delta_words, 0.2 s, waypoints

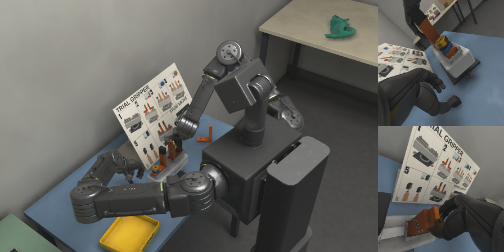R -48 1130 1206, 0 100 0, -25 0 97, 22, tips 13 21 105, 20 56 105, 5 56 105, -8 34 55, -18 33 50. L -217 1209 1098, 0 100 1, -58 1 -81, 28, tips 12 -19 104, 20 -60 105, 6 -59 105, -8 -34 55, -18 -33 49. Base. Camera 2035, 0 65 76, 100 1 0

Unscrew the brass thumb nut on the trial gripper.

R right 1 up 1 away 1 ccw 30 close 3t500503500i500500499m500500500r500500501l500500500 L right 0 close 1t500500500i500500500m500500500r500500500l500500499 B500500500
